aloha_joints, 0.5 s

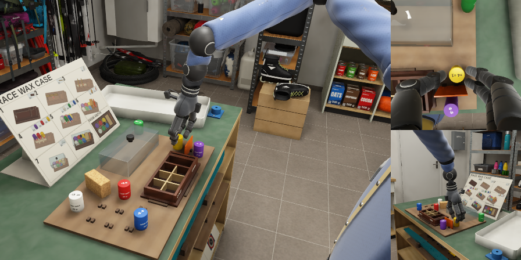R joints 116 36 -125 109 -59 5 -123, 784 -193 68, 17 5 -98, 24 -97 -1, 41, tips 0 -33 176, 15 31 178, -15 31 178. Torso joints 615. Camera 146 590 687, 51 -70 -51, -79 -61 6
[2.023, 0.628, -2.185, 1.908, -1.033, 0.087, -2.143, 0.27, 0.000, -0.033, 0.176, 0.015, 0.031, 0.178, -0.015, 0.031, 0.178, 0.615]

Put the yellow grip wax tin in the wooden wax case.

[2.025, 0.620, -2.185, 1.904, -1.039, 0.085, -2.142, 0.21, 0.000, -0.029, 0.176, 0.015, 0.027, 0.178, -0.015, 0.026, 0.178, 0.615]
